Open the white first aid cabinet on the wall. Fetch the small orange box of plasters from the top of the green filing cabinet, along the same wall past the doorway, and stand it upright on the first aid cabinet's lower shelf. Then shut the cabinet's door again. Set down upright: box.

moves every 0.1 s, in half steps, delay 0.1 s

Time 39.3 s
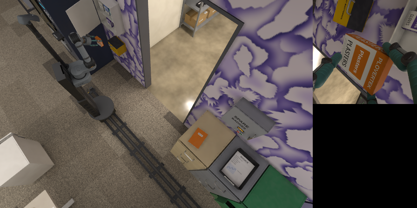C568 R323894616550564558455462581092e308804538

R533490563499504501500
R539486580500506500500
R545484589501506501500
R545482591501504501500
R545482586503504500500
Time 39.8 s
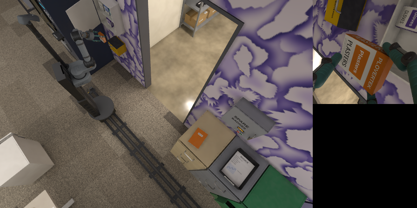C568 R332891633552566555459463584092e310807548

R542484577501504499500
R530488560501504499500
R519490541
R509494520
hold
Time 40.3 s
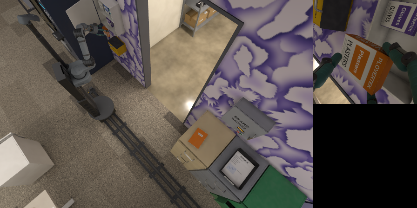C568 R341888651554566552463463585092e311812561

hold
hold
R511502514
R527502529
R544506546
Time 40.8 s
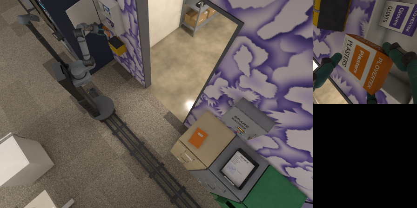C568 R342888653554565553463462585092e312812562

R554506556
R556506554501500501500
R550506549
R546506545
R542506541
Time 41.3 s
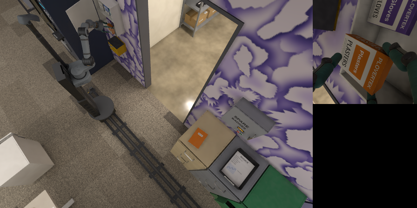C568 R356890666554567552464463585092e317819572

R534506534
R526504525
R514500514
R504500504
hold
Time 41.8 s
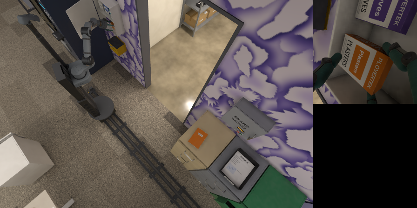C568 R364891674554566553463462585092e320824579

hold
hold
R500504500
R500508500
R500510500
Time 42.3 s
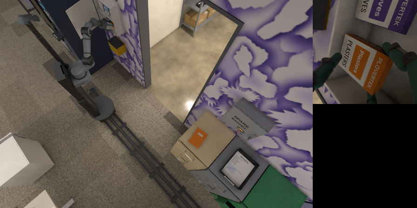C568 R364892674554566553463462585092e320824579

R501510499
R500510500
R500500500500500500500
hold
hold
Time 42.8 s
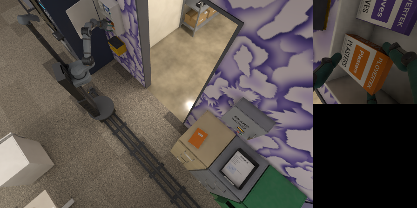C568 R364893674554565553463462585092e320825579

hold
R499500499
hold
R500500500500500500517
R500500500497500500500
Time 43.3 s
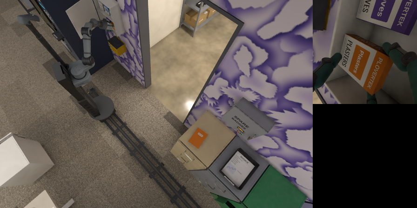C568 R364893674554565553463462585092e320825579

hold
R497500500500500500500
R501500499
hold
R500500500
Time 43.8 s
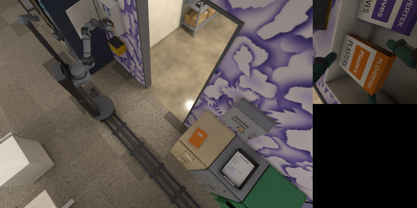C568 R364893674554566553463463585109e320825579

R489498492
R474494478
R460488461
R447484445
R443484441
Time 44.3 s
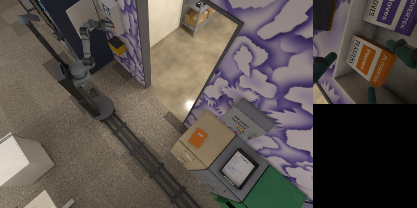C568 R357891668554566553463462585109e318821575

R444484446
R454488455
R467492468
R483498483
R494500494
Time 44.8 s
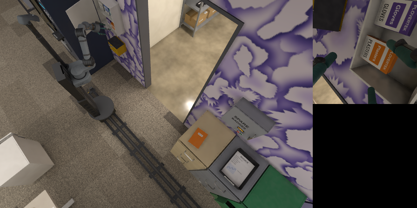C568 R345888656554565553463462585109e313814564

hold
hold
R480504489497498497491
R456506477493496493475
R432508464489496489500
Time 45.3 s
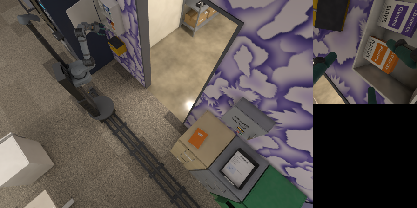C568 R342889654554566552461464585108e312813563

R416510457487494487462
R409514453486494486500
R406514450484494485460
R405514449481494485500
R405514449481492485461
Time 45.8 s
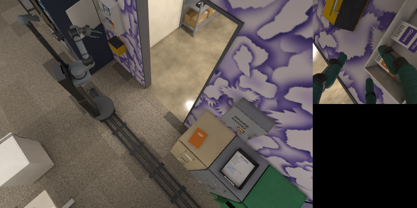C568 R319891642559565548453480586068e299812562

R403514447483494486500
R403514450483494486466
R402516455480494486500
R398516462480494486478
R394514472480492486500
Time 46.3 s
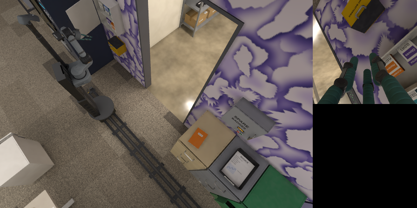C568 R293895628565564541445501584023e281814562

R394516480477492486495
R395516490477494486500
R394516500477494486500
R393514513480492489500
R396510527484494493500
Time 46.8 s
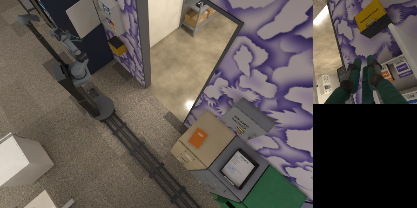C568 R264899625571562533442525577014e255822568

R404506546491496494500
R419504563
R456502580500498500500
R497500592
R534498592
